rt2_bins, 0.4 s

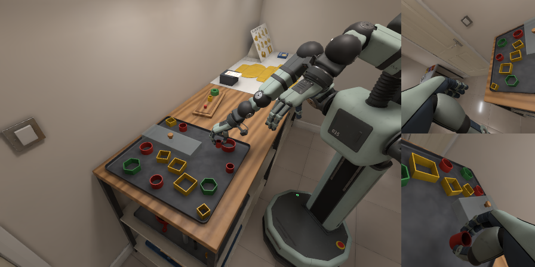R 580 -226 938, 1 -1 -100, 88 -48 1, 20, tips 13 23 104, 20 56 105, 5 55 105, -8 34 51. L 519 42 1224, 0 0 -100, -100 0 0, 81, tips 13 10 103, 18 -89 104, 3 -89 105, -11 -90 102. Base. Camera 894 395 1547, -27 -73 -63, -94 35 0

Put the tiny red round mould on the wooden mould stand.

0 113 58 135 128 128 128 238 128 128 128 128 128 128 128 128 128 128 128 126 128 127 128 128 128 128 0 128 128 128 128 128 128 128 128 128 128 128 128 128 128 128
